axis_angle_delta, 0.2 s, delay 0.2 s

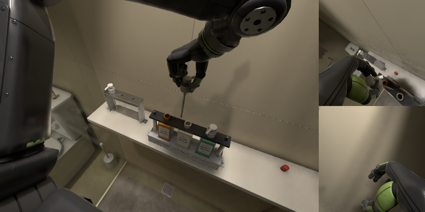R 435 -168 691, 26 5 -96, 95 16 26, 52, tips 15 13 124, 24 81 126, 6 80 125, -10 40 66, -21 39 59. L 421 103 310, 0 1 -100, -44 -90 -1, 23, tips 15 -27 124, 24 -66 125, 7 -64 125, -10 -42 56, -22 -42 51. Base. Head 25 44. Camera 97 33 537, 66 30 -69, 42 -91 0

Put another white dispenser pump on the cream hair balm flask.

right position: 0.1 0.0 0.0; rotation: -0.95 -0.31 0.07 0.1; gripper: 5.2; thumb: 0.0 0.0 0.0; middle: 0.0 0.0 0.0; little: -0.1 0.0 0.0
left position: -0.5 -3.0 -0.2; rotation: 0.00 -0.02 1.00 14.0; gripper: 0.8; thumb: 0.2 -1.6 -0.4; index: -0.1 0.9 -0.3; middle: 0.0 0.7 -0.2; ring: 0.0 0.0 0.0; little: 0.1 0.1 0.1
base: 0.0 0.0 0.0
head: -0.1 0.0
